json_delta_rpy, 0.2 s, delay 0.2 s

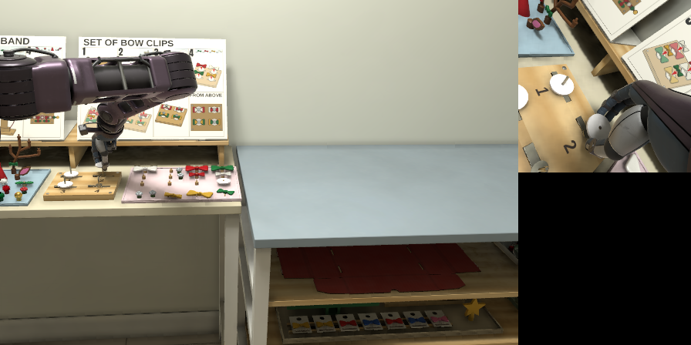R 489 -26 54, 0 2 -100, 64 77 1, 32, tips 14 17 104, 19 61 105, 5 61 105, -8 35 51, -18 34 46. Base. Camera -618 -817 578, 88 28 -38, 31 -95 3

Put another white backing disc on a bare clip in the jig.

{"arm": {"position": {"x": 0.2, "y": -0.2, "z": -2.8}, "grip": 0.21}}
